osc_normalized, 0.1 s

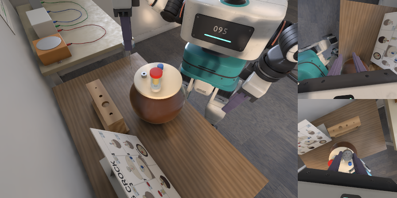R 366 -251 1114, 1 -1 -100, -82 -57 0, 42. L 340 137 993, -3 -17 -99, 99 -17 0, 41. Base. Camera 749 75 1441, -51 -33 -80, -53 85 -1

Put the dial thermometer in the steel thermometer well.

[-0.048, 0.081, 0.016, 0.000, 0.000, 0.000, 0.49, 0.000, 0.000, 0.000, 0.000, 0.000, 0.000, 0.36, 0.000, 0.000, 0.000]
